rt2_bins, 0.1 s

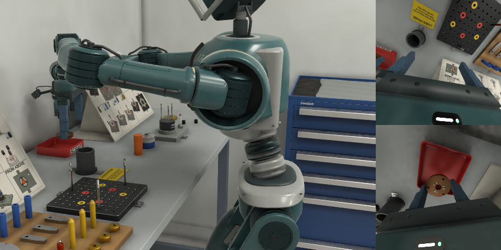R 603 -239 68, 0 0 -100, 28 -96 0, 57. L 483 21 187, 0 0 -100, 0 100 0, 110. Base. Camera 28 1324 570, 10 -95 -28, -99 -10 1

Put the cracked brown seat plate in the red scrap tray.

0 128 128 128 128 128 128 145 128 128 128 128 128 128 0 128 128 128
